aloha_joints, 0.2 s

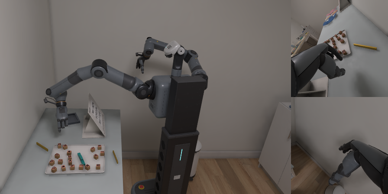R joints 103 38 -62 93 -107 95 -106, 498 85 331, 0 0 -100, 100 0 0, 96, tips 17 -13 122, 29 106 123, 6 107 125, -18 107 121. L joints -7 124 -62 74 -52 76 -44, 138 710 85, 0 1 -100, 100 10 0, 16, tips 16 -24 123, 25 -69 125, 6 -44 75, -13 -40 66. Torso joints 626. Base. Camera -1256 693 959, 85 -32 -42, -32 -94 8
[-0.129, 2.169, -1.090, 1.299, -0.907, 1.327, -0.765, 0.17, 0.016, -0.024, 0.123, 0.025, -0.069, 0.125, 0.006, -0.044, 0.075, -0.013, -0.040, 0.066, 1.800, 0.665, -1.090, 1.619, -1.873, 1.666, -1.846, 1.00, 0.017, -0.013, 0.122, 0.029, 0.106, 0.123, 0.006, 0.107, 0.125, -0.018, 0.107, 0.121, 0.626, 0.000, 0.000, 0.000]

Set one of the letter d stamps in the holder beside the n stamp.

[-0.160, 2.125, -1.301, 1.168, -0.615, 1.398, -0.730, 0.16, 0.016, -0.024, 0.123, 0.025, -0.069, 0.125, 0.006, -0.044, 0.075, -0.013, -0.040, 0.066, 1.800, 0.665, -1.090, 1.620, -1.874, 1.666, -1.846, 1.00, 0.017, -0.013, 0.122, 0.029, 0.106, 0.124, 0.006, 0.107, 0.125, -0.018, 0.107, 0.121, 0.626, 0.000, 0.000, 0.000]
